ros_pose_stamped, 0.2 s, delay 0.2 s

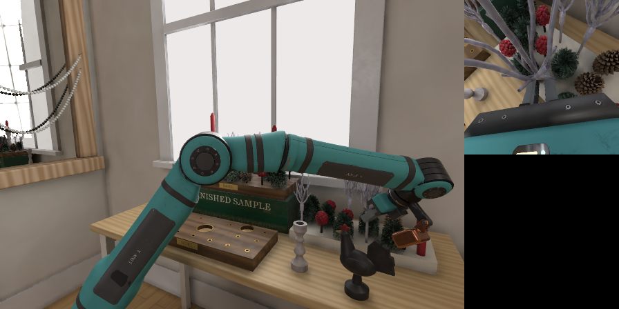R 695 -568 123, 34 61 -72, 87 -50 -1, 13. Camera -162 -694 445, 78 60 -15, 61 -79 -2
pose: {position: {x: 0.6955, y: -0.5682, z: 0.1227}, orientation: {x: -0.803, y: -0.463, z: -0.324, w: 0.190}}
gripper: {position: 0.0125}

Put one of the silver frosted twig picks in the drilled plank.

pose: {position: {x: 0.6938, y: -0.5660, z: 0.1787}, orientation: {x: -0.803, y: -0.463, z: -0.324, w: 0.190}}
gripper: {position: 0.0083}
